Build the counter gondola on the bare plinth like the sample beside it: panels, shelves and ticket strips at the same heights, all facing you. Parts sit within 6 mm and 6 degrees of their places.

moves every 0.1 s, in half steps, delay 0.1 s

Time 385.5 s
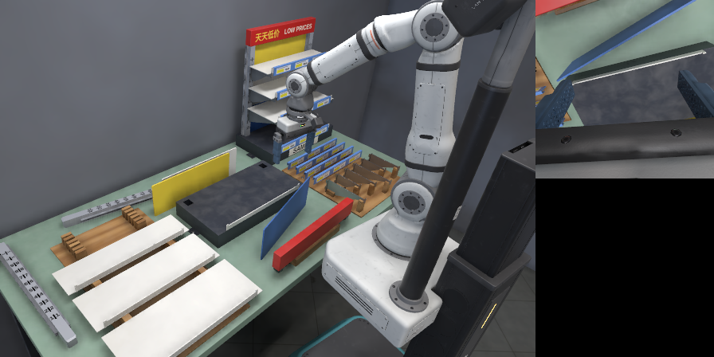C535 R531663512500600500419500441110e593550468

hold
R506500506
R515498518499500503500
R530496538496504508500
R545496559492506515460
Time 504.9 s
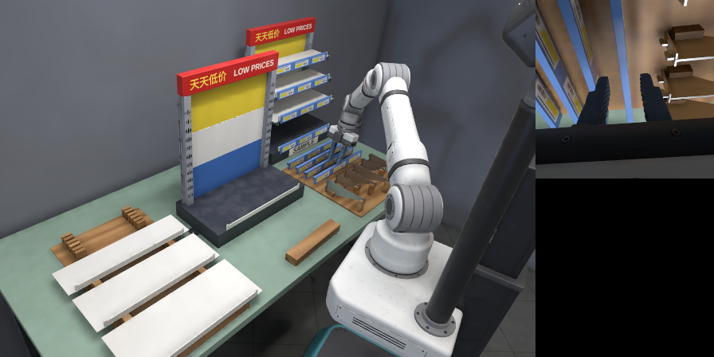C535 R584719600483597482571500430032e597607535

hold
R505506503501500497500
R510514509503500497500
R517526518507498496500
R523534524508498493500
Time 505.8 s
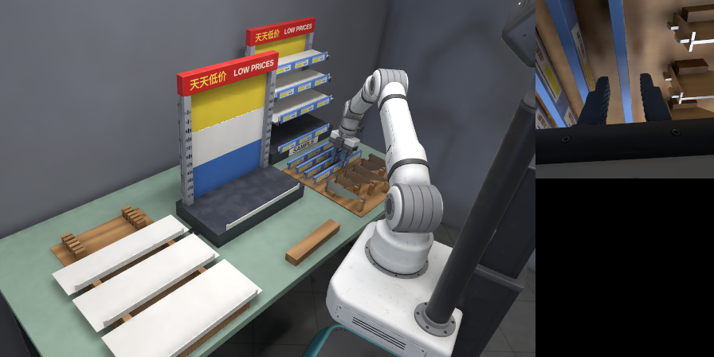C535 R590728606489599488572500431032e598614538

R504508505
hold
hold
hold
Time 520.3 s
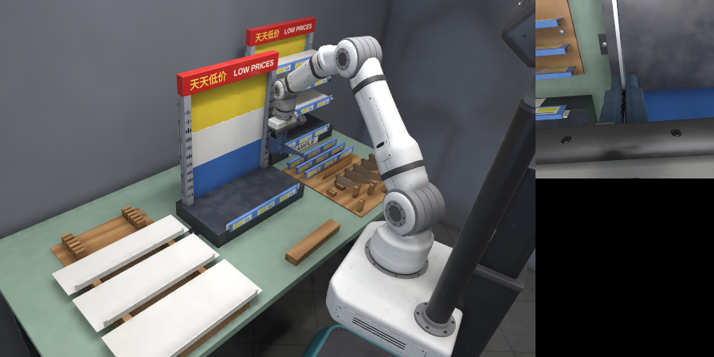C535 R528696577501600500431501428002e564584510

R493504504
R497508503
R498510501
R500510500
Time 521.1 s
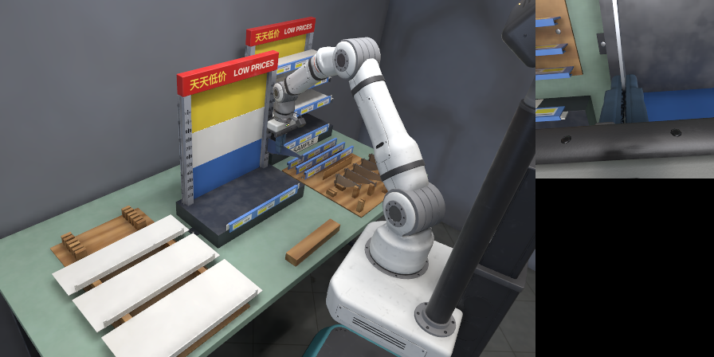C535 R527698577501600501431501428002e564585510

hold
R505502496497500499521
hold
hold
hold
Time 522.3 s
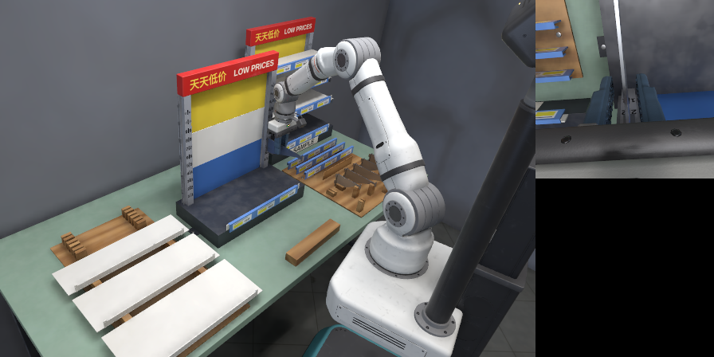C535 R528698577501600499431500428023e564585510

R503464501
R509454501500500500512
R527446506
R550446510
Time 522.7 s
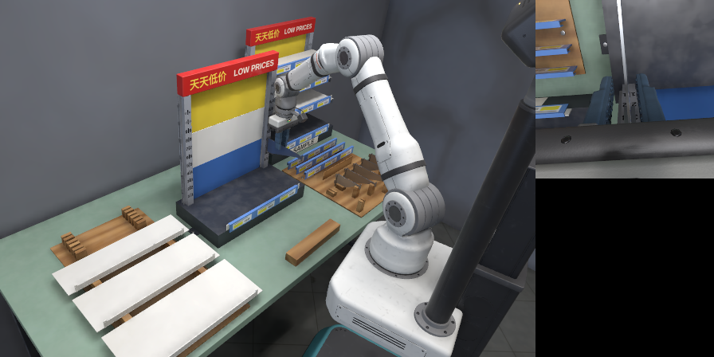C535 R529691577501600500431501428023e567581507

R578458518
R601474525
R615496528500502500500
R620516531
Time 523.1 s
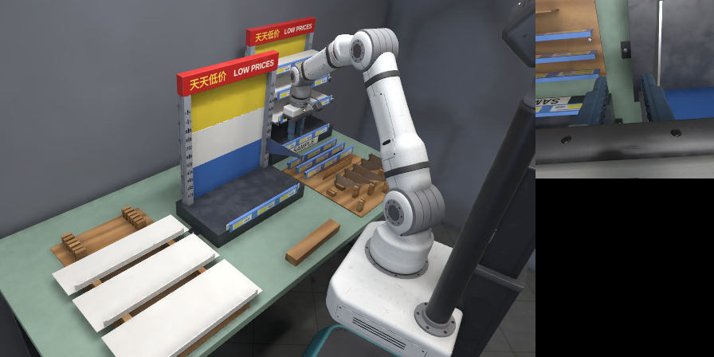C535 R545683581501600500431500428035e576576507

R618536530
R615548528
R612556525
R612558525
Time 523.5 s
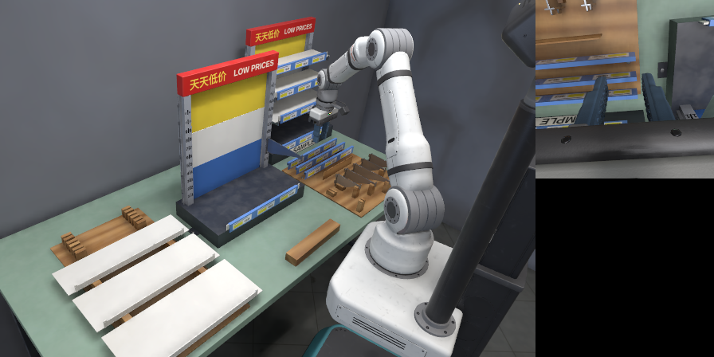C535 R569691586500600499430500428035e587579513

R613558523
R615558520
R616558518
R615554516
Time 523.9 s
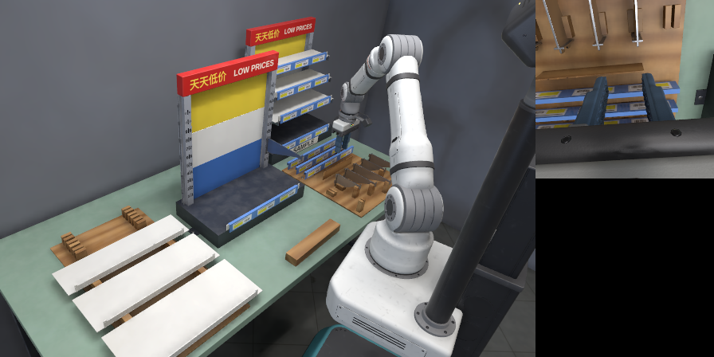C535 R592703590500600499430500428035e597585520

R608550512
R596542510
R572532507
R548522505
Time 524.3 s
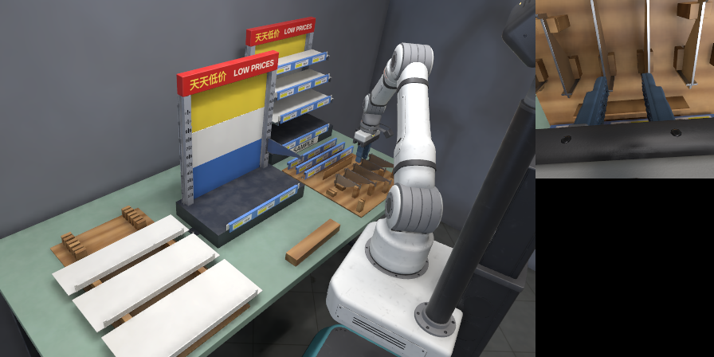C535 R613713593500600499430500428035e608591524

R522510501
R506504500
hold
hold
R500508500
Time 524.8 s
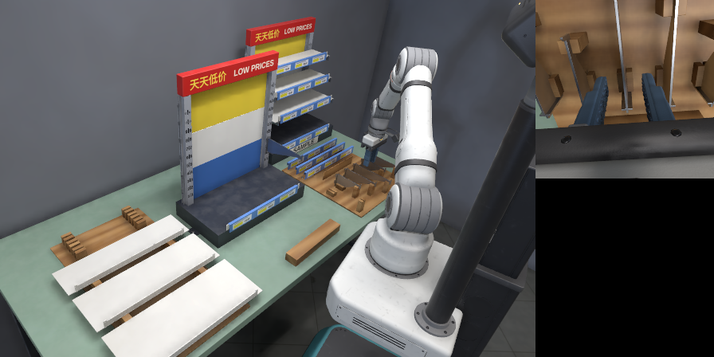C535 R617715593501600500430500428035e609592525

R502520499
R503538501
R503548501501500502500
R503552501
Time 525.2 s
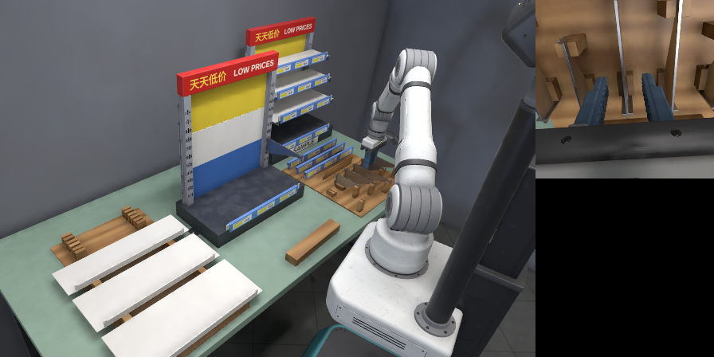C535 R618720593501600499430500428035e610596528

R503546501
R500536500
R500524500500500500465
R500510500
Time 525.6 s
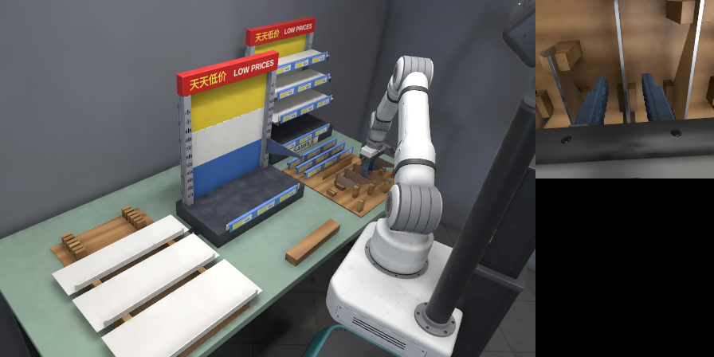C535 R618729593500600500430500428035e610601531

hold
hold
hold
hold
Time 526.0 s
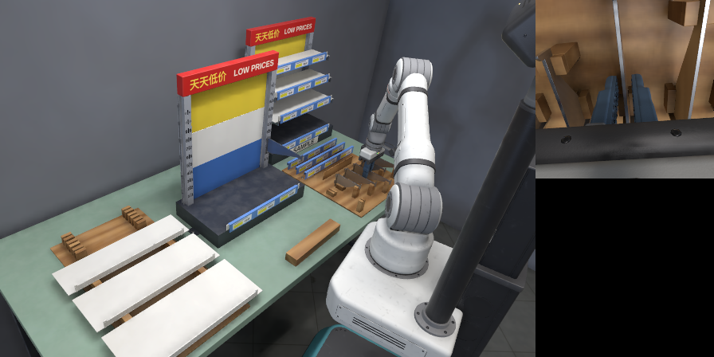C535 R618729593500600500430500428005e610601531

R500500500
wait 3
R500494500
R500486500
R500472500
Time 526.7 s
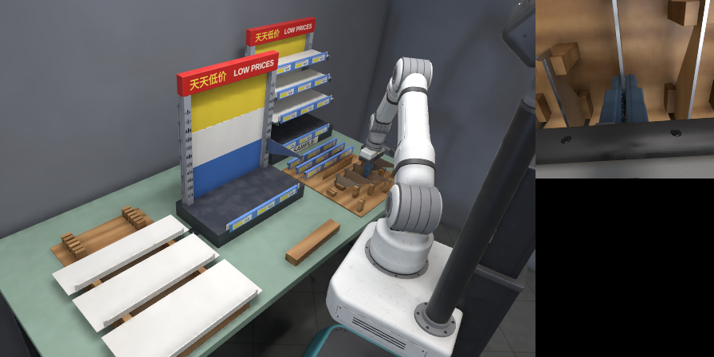C535 R618729593500600500430500428002e610600531

R497458499
R492442496
R480430490
R460420482
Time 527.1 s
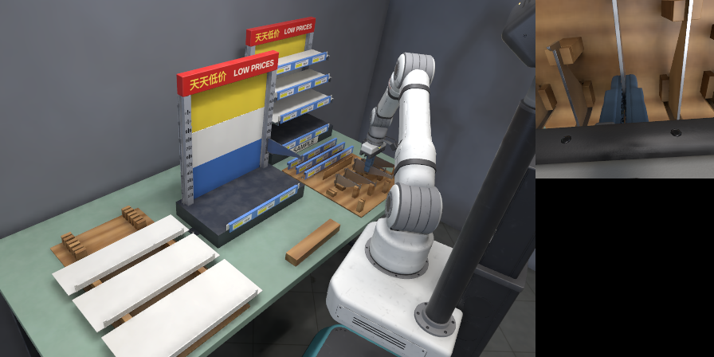C535 R617720593500600500430500428002e609593526

R440414472500500500500
R420412464
R407410456
R395412453
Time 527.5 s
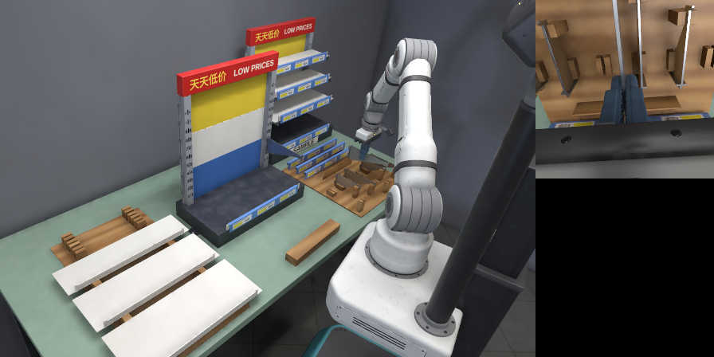C535 R604703587500600500430500428002e601580515

R391416453
R387424454
R385430453
R381440449
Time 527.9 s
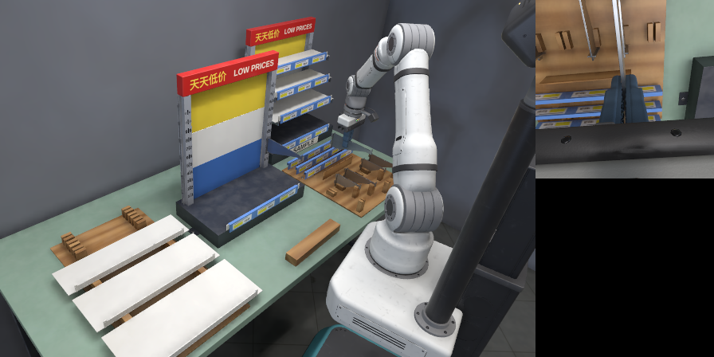C535 R582686578500600500430501428002e591570502

R378448446
R374462441
R373476437
R374490435
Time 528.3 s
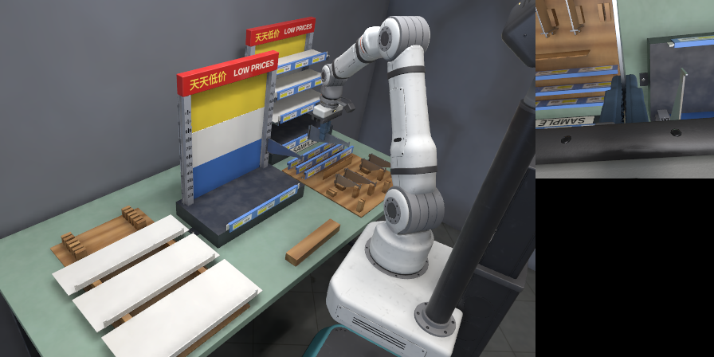C535 R557677567501600500430501428002e582565493

R376500432
R376510428
R377518424
R379524423
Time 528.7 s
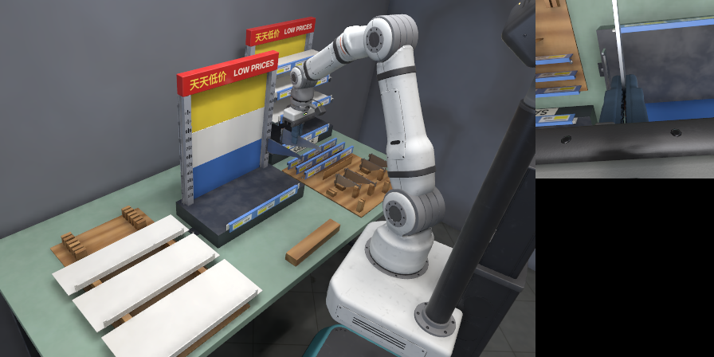C535 R532677553501600500430501428002e571565487

R381526422
R383530422
R384534421
R386536420
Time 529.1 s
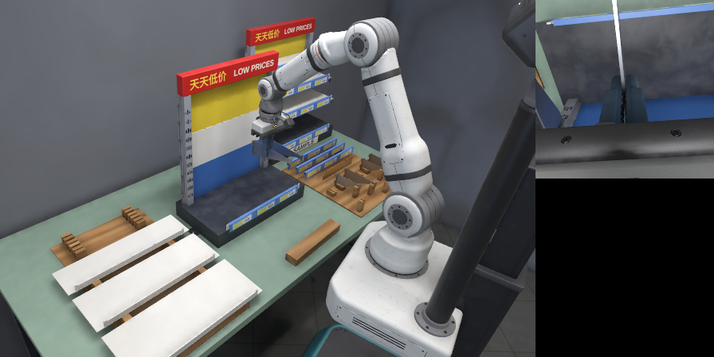C535 R508683537501600500430501428002e559569484

R386536420
R386536418
R386536420
R396534430
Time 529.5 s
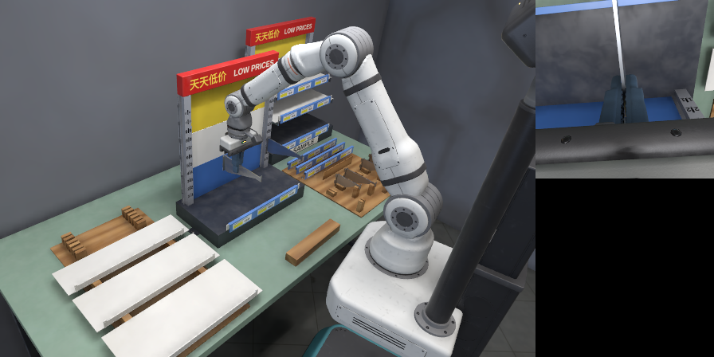C535 R485690521501600501430501428002e545575479

R412530439
R435522459
R459514474
R482506489
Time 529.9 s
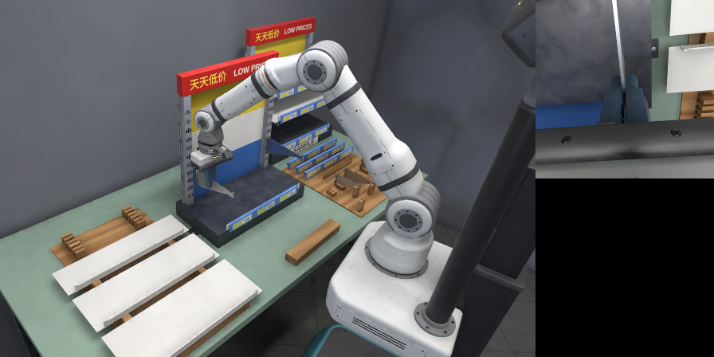C535 R468695510501600501430501428002e536582476

R494502496
hold
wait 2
R499498504502500499500
R496498508
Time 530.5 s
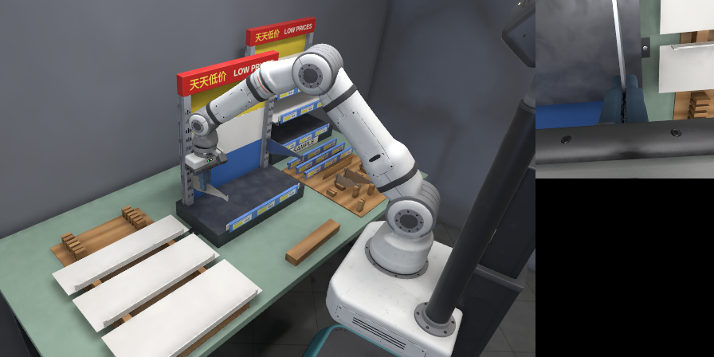C535 R467696509500600500430500428002e535582476

R492498509
R492500507
R494498506
R496498506
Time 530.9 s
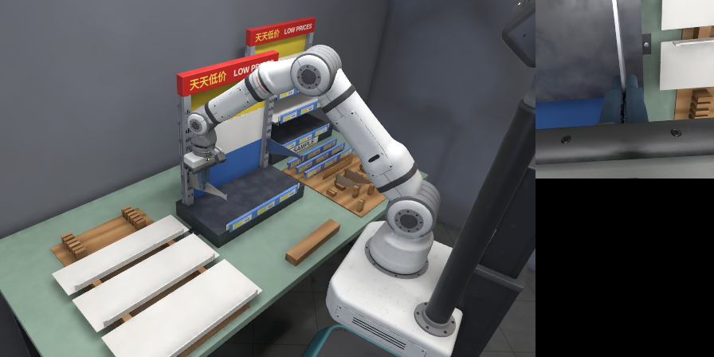C535 R466696511501600501430501428002e534583477

R497498505
R499500504
R500500506
R501500508
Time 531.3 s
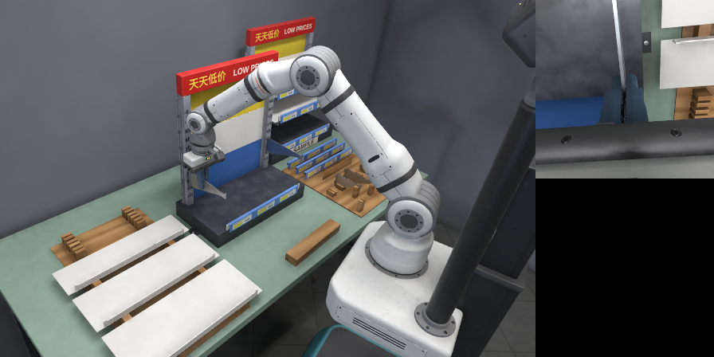C535 R465696511501600501430501428002e534584477

R501500508
R502500506
R501498504
R499498503
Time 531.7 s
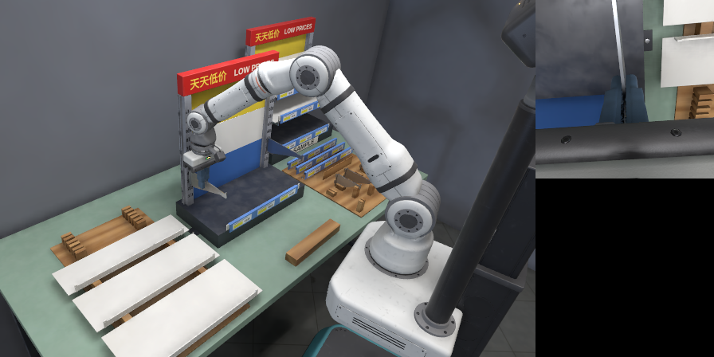C535 R465696512500600501431501428002e534584478

hold
hold
hold
R497500503
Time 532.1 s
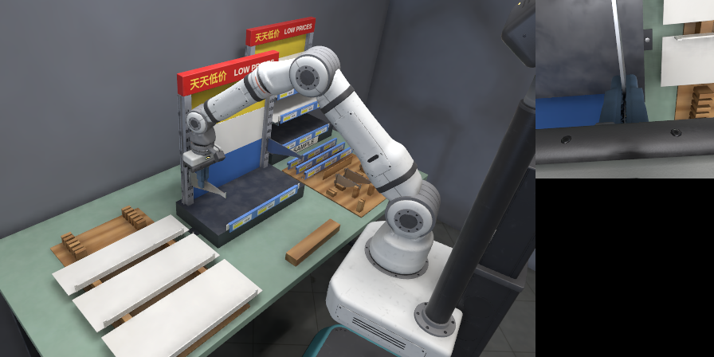C535 R465696513500600501431501428002e534584478

R493500504
R493504504
R497506503
R499510503
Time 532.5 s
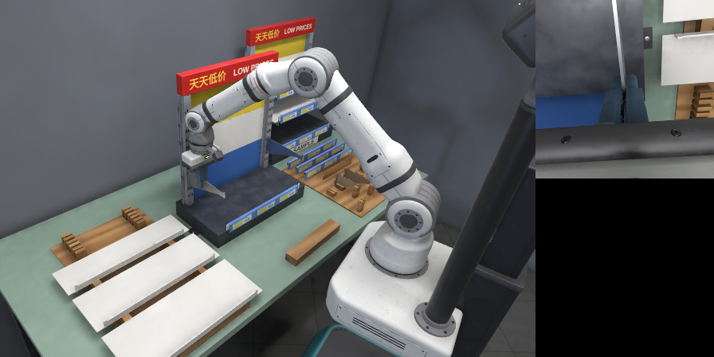C535 R464697513501600501430501428002e533585478

R500510500
R503508497
R506504494
hold
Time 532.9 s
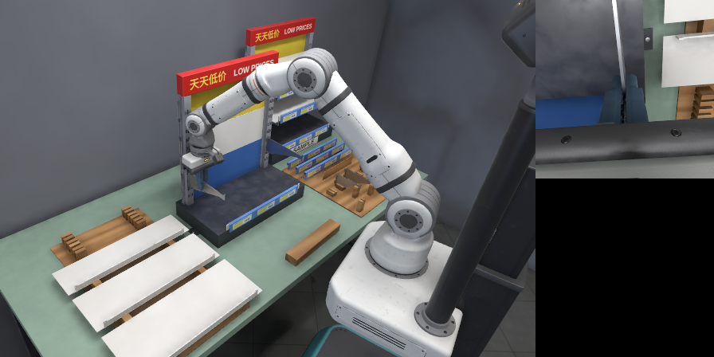C535 R464698513500600502430501428002e533585478

R505500496
hold
hold
R505500496499500498521
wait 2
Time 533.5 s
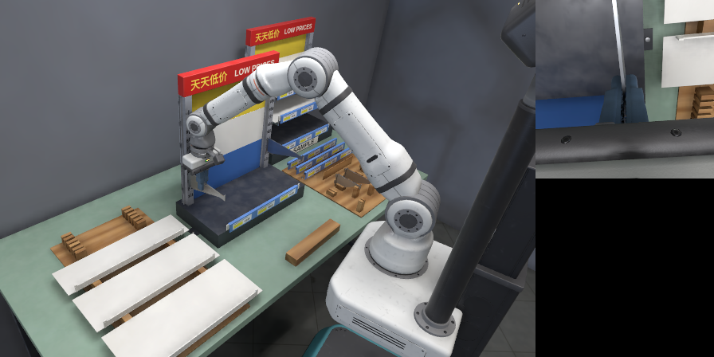C535 R465698513500600502430501428007e533585478

hold
hold
hold
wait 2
R500490500
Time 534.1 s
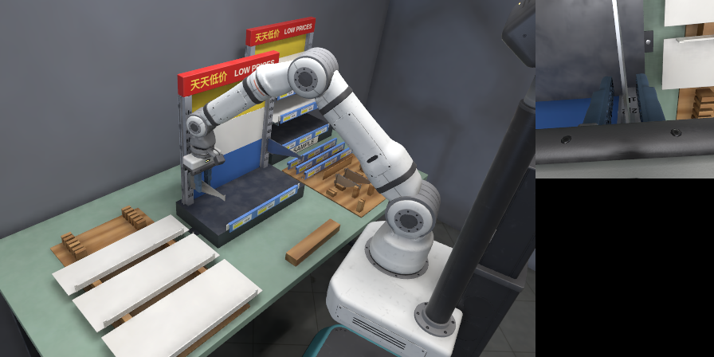C535 R465698512501600501430502428023e533585478

R500478500
R500462494
R501452485500498500507
R499446460500492500500
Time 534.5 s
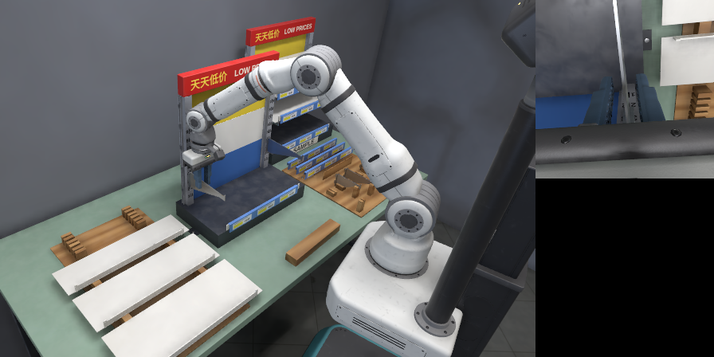C535 R465692511501600501431501428025e535582476

R499446435501482502500
R499458403501468504500
R498474382503456508500
R497496368503446508500
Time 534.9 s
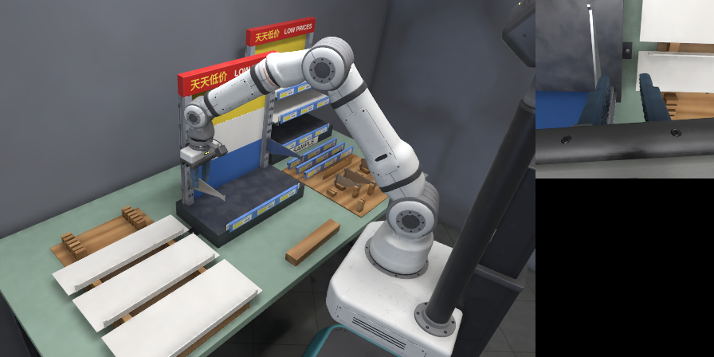C535 R464683494497600502446501416030e540574466

R497512362503438509500
R498528363501436510500
R499538365501436510500
R499548367499438509500
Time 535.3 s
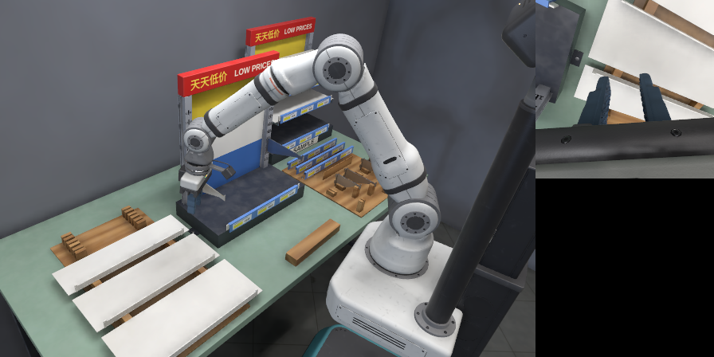C535 R464688466490599502487500401030e542571454

R500554369497438510500
R504558370497440510500
R506558369497440510500
R507556367495442510500
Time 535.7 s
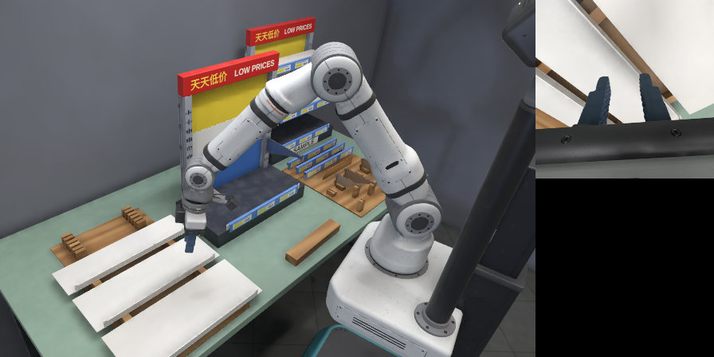C535 R464699439484599495530500405030e538573443

R508554368494444508500
R513552369494450508500
R514550368494456506500
R517544376494464506500
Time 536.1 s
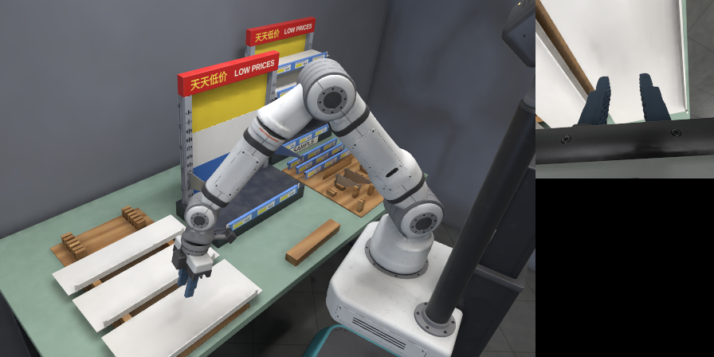C535 R466710413482597486561500421030e533578432

R516538391495474504500
R513530420497484503500
R508520449498492501500
R504510475
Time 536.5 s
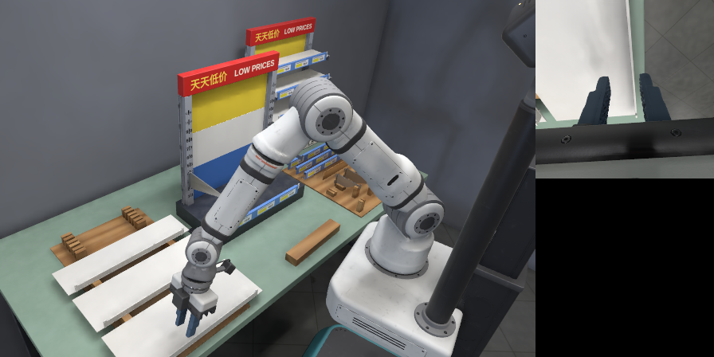C535 R469717396482597482572500430030e530583422

hold
hold
hold
R507506508503500497500
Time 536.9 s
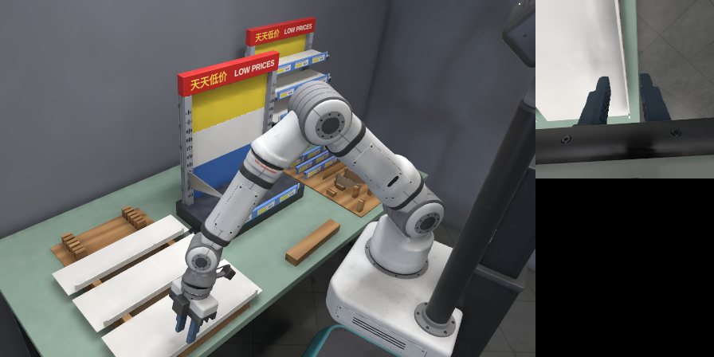C535 R469717394483597481572499430030e530583422

R516516516506500494500
R527530529511500490500
R536538536513500487500
R539542542514500487500
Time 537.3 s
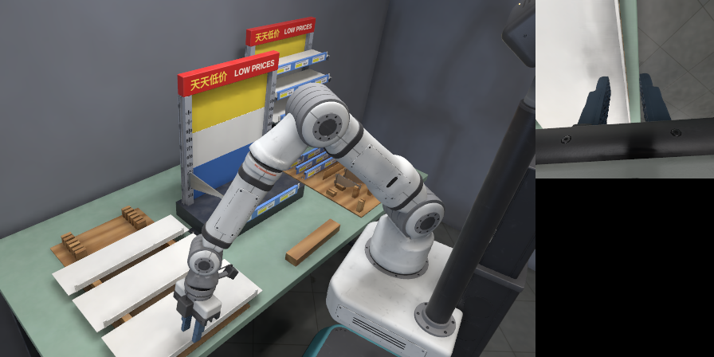C535 R474722399489599488572499430030e528585422

R536538538514500487500
R527528531513500489500
R517518520508500493470
R508508510
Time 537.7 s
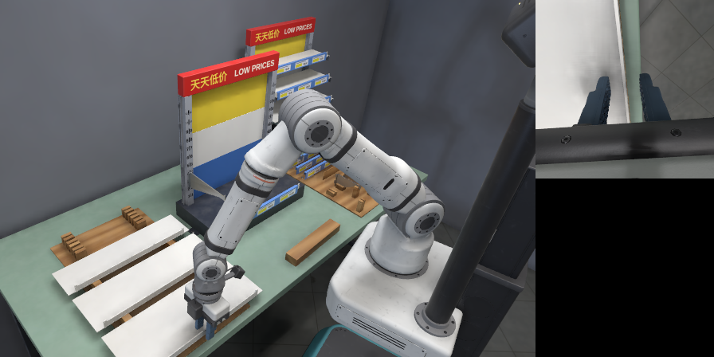C535 R480728406496600496572500430030e526588422

hold
R500500500
hold
hold
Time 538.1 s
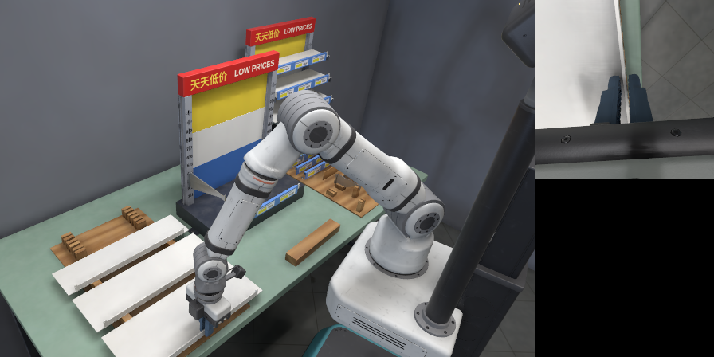C535 R480729406497600496572500430003e526588422

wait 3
R500494500
R500486500
R501470504
R504452507
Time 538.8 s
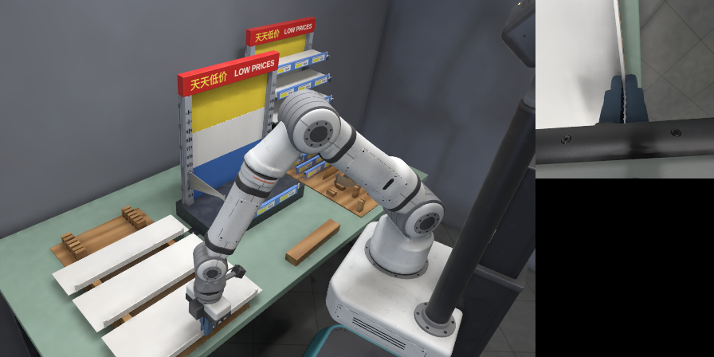C535 R480727406497600495572499430003e527586422

R513430519
R522412535
R533400554
R543398570
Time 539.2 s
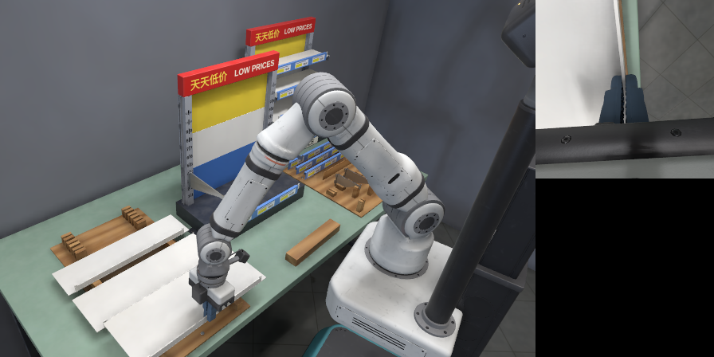C535 R483713411497600495572499430003e538574428

R547404583
R549412593503502501500
R549420602
R551428607
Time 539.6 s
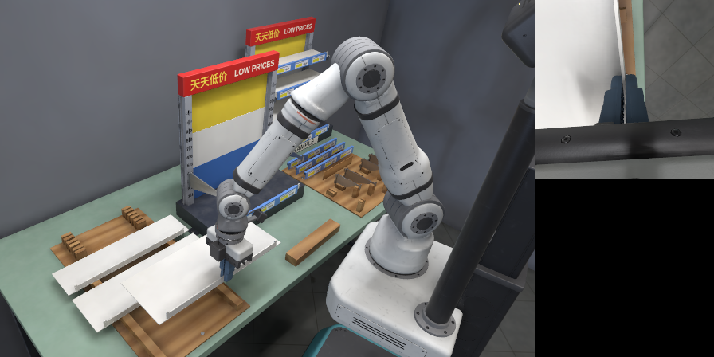C535 R493694428496600495571499430003e556562440

R551436612503500501500
R552444615
R553450619
R554456621503500501500
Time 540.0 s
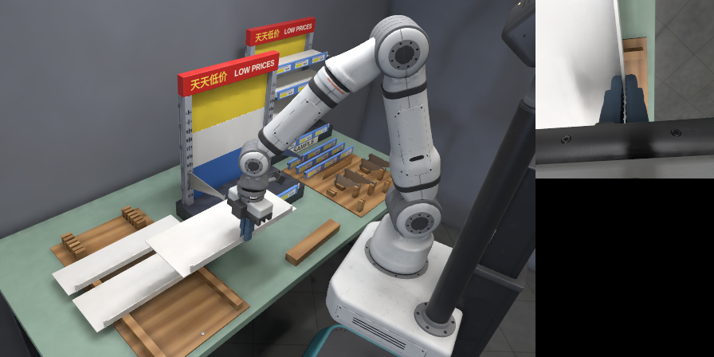C535 R503682450496600495571500430003e572555448

R553464624
R551470624504500501500
R549478627504500501500
R546484630
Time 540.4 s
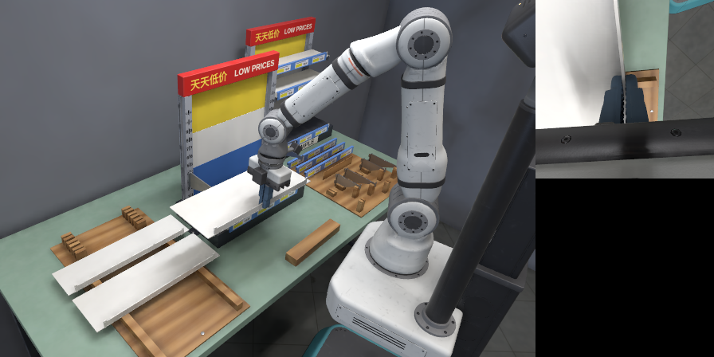C535 R514675474496600496571500430003e582553452

R541494632
R530502633503500501500
R511514631
R495524628
